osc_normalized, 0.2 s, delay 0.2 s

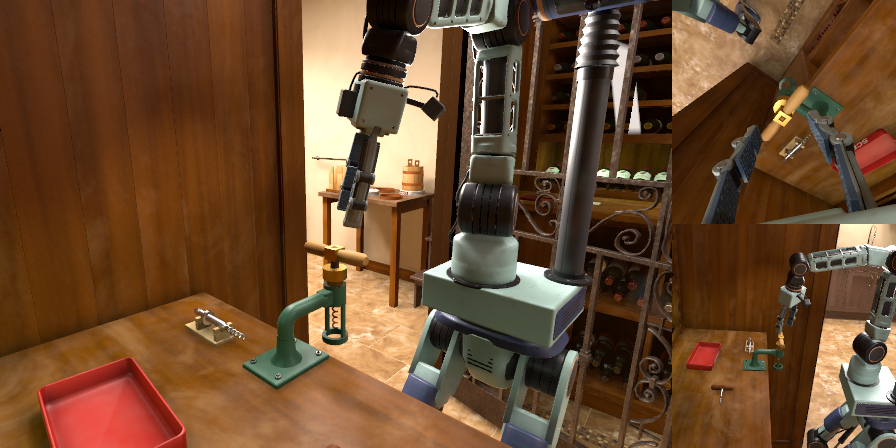R 383 -60 227, 8 -23 -97, 62 78 -13, 64. Base. Camera 821 349 338, -69 -69 -23, -71 71 0

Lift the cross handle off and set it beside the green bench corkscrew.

[0.022, -0.058, -0.038, 0.135, -0.006, -0.441, 0.29, 0.000, 0.000, 0.000]
